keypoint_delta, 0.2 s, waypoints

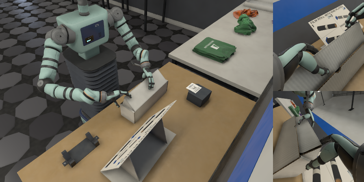R -81 757 708, 62 79 0, 75 -58 32, 78, tips 13 -6 104, 18 85 106, 3 85 106. L 54 771 853, -14 90 -41, -59 26 77, 58, tips 14 -5 105, 18 -75 105, 4 -76 105. Base. Camera 1705, -1 69 72, 100 1 0

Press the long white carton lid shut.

R501501500504498501497503498t500501500i500499500m500498500 L500499499508497491491506513t499493500i500505500m500503500 B500500500
